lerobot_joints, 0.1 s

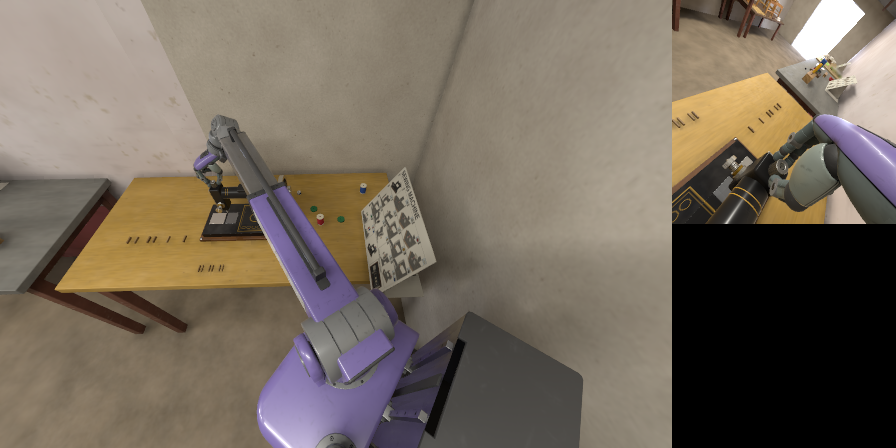R joints 23 94 228 35 -80 -70, 770 -185 1049, 0 0 -100, 70 71 0, 17, tips 15 31 122, 24 63 123, 7 63 123, -8 31 78, -18 32 70. Torso joints 697. Base. Head -55 52. Camera 0 109 1669, 35 -50 -79, -82 -58 0
{"j1.pos": 22.9, "j2.pos": 94.3, "j3.pos": 228.1, "j4.pos": 34.7, "j5.pos": -80.4, "j6.pos": -69.9, "grip.pos": 18, "thumb_x.pos": 15.0, "thumb_y.pos": 31.1, "thumb_z.pos": 121.7, "index_x.pos": 24.2, "index_y.pos": 62.5, "index_z.pos": 122.7, "middle_x.pos": 6.6, "middle_y.pos": 63.0, "middle_z.pos": 122.9, "ring_x.pos": -8.4, "ring_y.pos": 31.4, "ring_z.pos": 77.8, "little_x.pos": -18.0, "little_y.pos": 32.4, "little_z.pos": 69.8, "t1.pos": 696.5, "forward.pos": 0.0, "left.pos": 0.0, "turn_left.pos": 0.0, "pan.pos": -54.9, "tilt.pos": 52.1}

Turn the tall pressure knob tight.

{"j1.pos": 22.9, "j2.pos": 94.3, "j3.pos": 226.0, "j4.pos": 34.4, "j5.pos": -79.8, "j6.pos": -69.0, "grip.pos": 13, "thumb_x.pos": 15.0, "thumb_y.pos": 35.1, "thumb_z.pos": 121.7, "index_x.pos": 24.0, "index_y.pos": 64.2, "index_z.pos": 122.7, "middle_x.pos": 6.6, "middle_y.pos": 59.5, "middle_z.pos": 122.9, "ring_x.pos": -8.4, "ring_y.pos": 31.2, "ring_z.pos": 77.3, "little_x.pos": -17.5, "little_y.pos": 32.0, "little_z.pos": 70.1, "t1.pos": 696.5, "forward.pos": 0.0, "left.pos": 0.0, "turn_left.pos": 0.0, "pan.pos": -54.9, "tilt.pos": 52.1}
